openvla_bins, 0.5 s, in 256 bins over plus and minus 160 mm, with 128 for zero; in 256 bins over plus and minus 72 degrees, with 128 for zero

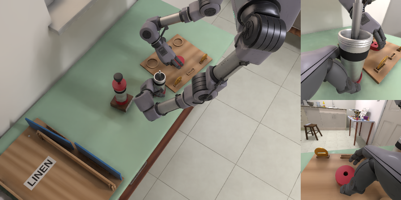R 135 -211 1713, 46 25 85, 43 78 -46, 72, tips 15 3 125, 24 90 125, 5 90 125, -11 40 66, -27 38 60. L 46 -54 1651, 56 17 81, 42 78 -46, 57, tips 15 -8 124, 23 -80 126, 5 -82 125, -12 -43 56, -28 -40 51. Base. Camera 1419, -1 -50 -86

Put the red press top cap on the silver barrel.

135 132 140 128 128 128 152 128 134 128 128 121 128 128 121 128 128 128 128 128 128 128 126 130 127 129 131 126 103 130 101 123 127 140 126 128 140 125 128 130 131 128 130 131 128 128 128
